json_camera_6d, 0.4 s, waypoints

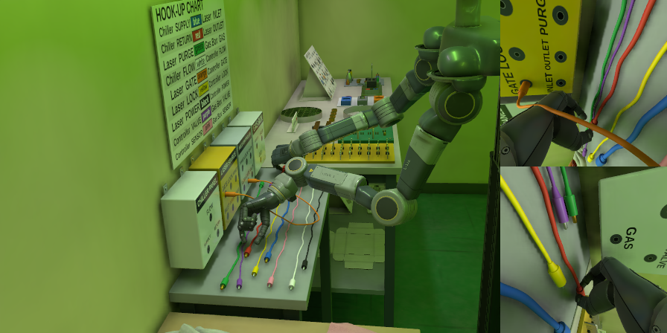R 129 6 2049, 16 41 90, -98 -6 20, 4, tips 14 33 124, 16 58 125, 6 45 62, -10 43 56, -22 42 51. L 2 203 1483, -14 91 -40, 98 6 -21, 10, tips 15 -29 124, 15 -65 125, 6 -43 74, -10 -40 67, -21 -39 60. Base. Camera 730, -8 -94 -34
{"right": {"position": [0.129, 0.006, 2.049], "rotation": [-0.132, 0.909, -0.395, -0.979, -0.057, 0.197], "gripper": 0.004, "thumb": [0.014, 0.033, 0.124], "index": [0.016, 0.058, 0.125], "middle": [0.006, 0.045, 0.062], "ring": [-0.010, 0.043, 0.056], "little": [-0.022, 0.042, 0.051]}, "left": {"position": [0.002, 0.203, 1.483], "rotation": [0.166, 0.417, 0.894, 0.976, 0.062, -0.210], "gripper": 0.010, "thumb": [0.015, -0.029, 0.124], "index": [0.015, -0.065, 0.125], "middle": [0.006, -0.043, 0.074], "ring": [-0.010, -0.040, 0.067], "little": [-0.021, -0.039, 0.060]}, "base": [0.000, 0.000, 0.000]}

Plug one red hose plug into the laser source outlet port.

{"right": {"position": [0.129, 0.006, 2.049], "rotation": [-0.130, 0.910, -0.394, -0.979, -0.055, 0.196], "gripper": 0.000, "thumb": [0.016, 0.043, 0.121], "index": [0.017, 0.048, 0.122], "middle": [0.006, 0.045, 0.063], "ring": [-0.010, 0.043, 0.056], "little": [-0.021, 0.042, 0.051]}, "left": {"position": [0.006, 0.216, 1.499], "rotation": [0.166, 0.417, 0.894, 0.976, 0.062, -0.210], "gripper": 0.010, "thumb": [0.015, -0.029, 0.125], "index": [0.015, -0.065, 0.125], "middle": [0.006, -0.043, 0.074], "ring": [-0.010, -0.040, 0.067], "little": [-0.021, -0.039, 0.060]}, "base": [0.000, 0.000, 0.000]}
